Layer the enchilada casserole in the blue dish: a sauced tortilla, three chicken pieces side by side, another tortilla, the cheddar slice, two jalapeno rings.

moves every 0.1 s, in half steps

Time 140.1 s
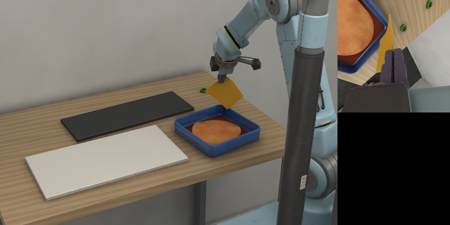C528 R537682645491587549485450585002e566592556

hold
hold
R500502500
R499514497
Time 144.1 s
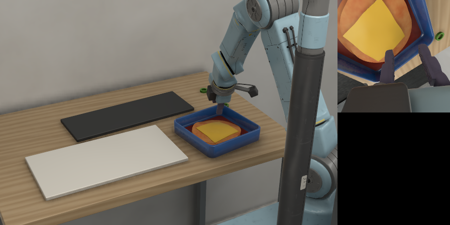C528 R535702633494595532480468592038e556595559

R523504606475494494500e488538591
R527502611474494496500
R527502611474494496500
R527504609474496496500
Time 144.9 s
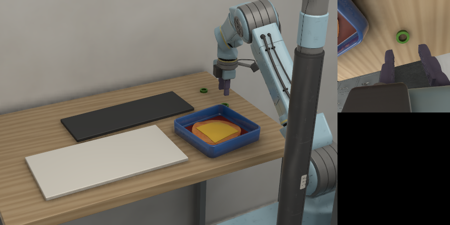C528 R545709672500600499473500596038e555620599

R500522504
hold
hold
hold
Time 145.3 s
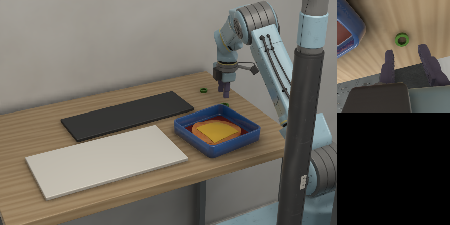C528 R545711672500600500473500596038e554621601

R504520500500498500500
R506542501
R506552501
R502544501e490520513
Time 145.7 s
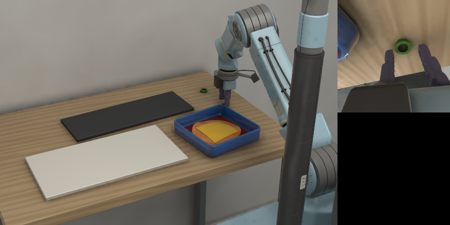C528 R546719673500600500472500596038e554624603

R502526501
hold
hold
hold
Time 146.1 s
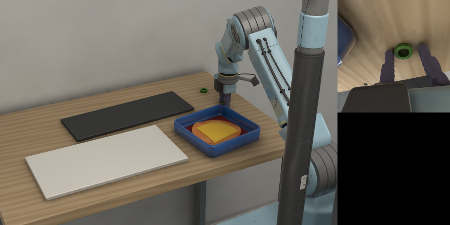C528 R546721673500600500472500596038e553626604

R500500500500500500489
hold
hold
hold
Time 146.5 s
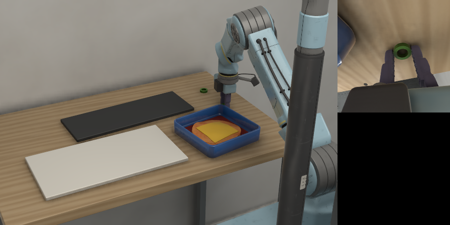C528 R546721673500600500472500596027e553626604

R500496500
R500480500
R500462500
R500452500
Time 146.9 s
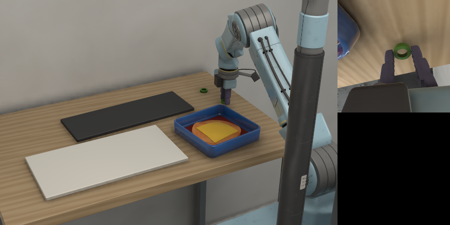C528 R546716673500600500472500596027e554624603

R500456500
R500472500
hold
hold
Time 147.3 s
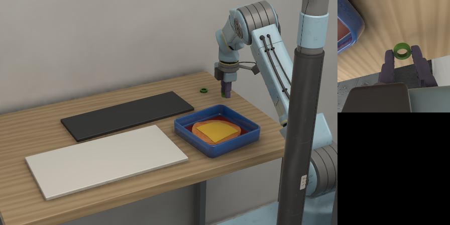C528 R546711673500600500472500596027e555621601

hold
hold
R498484496
R496468488500498500500
R487462457500494500500
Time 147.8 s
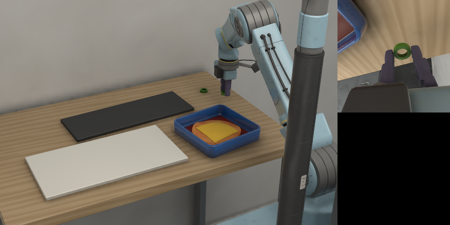C528 R546708672500600500471500596027e555619599

R477470424500490500500
R468482400500488500500
R467494390500488500500
R465500386500488500500e491454424
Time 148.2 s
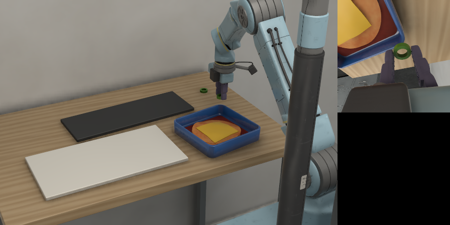C528 R540703652499600500463500593027e555608585

R465500386498488499500
R467502390498488499500
R472504402500488500500
R478508430500492500500
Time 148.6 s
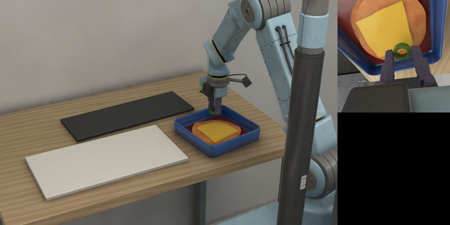C528 R533704628500600500455500589027e555599570

R487512461500496500500
R495510485
hold
hold
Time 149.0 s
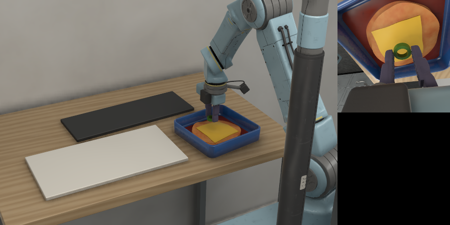C528 R531706623500600500453500589027e555599567

hold
hold
R498520499501500498500
R498538496502500497500
R498544496
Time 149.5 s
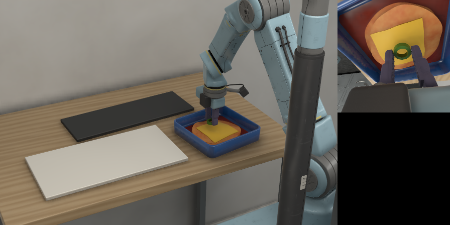C528 R531710622501600501453500588027e552600569

R499540497
R500526500
hold
hold
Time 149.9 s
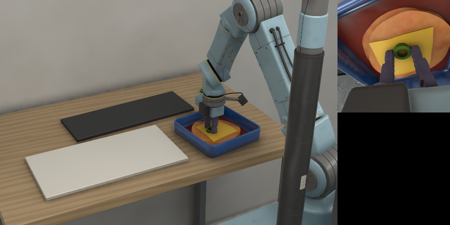C528 R531715622501600501453500589027e550602572

hold
hold
R500500500500500500508
hold
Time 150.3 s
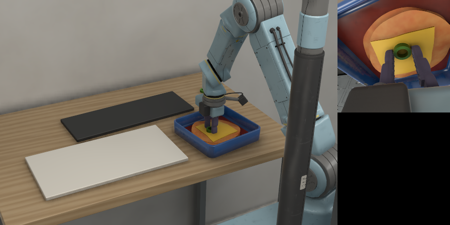C528 R531715622501600501453500589031e550602572

hold
hold
R500498500
R500486500
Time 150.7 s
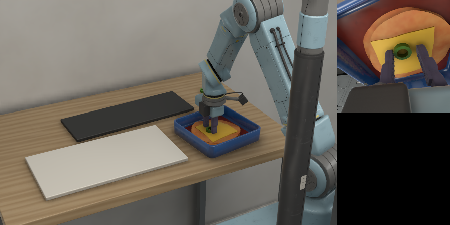C528 R531715622501600501453500589035e550602572

R500470500
R501456503
R500452507500502500500
R498460529500510500500
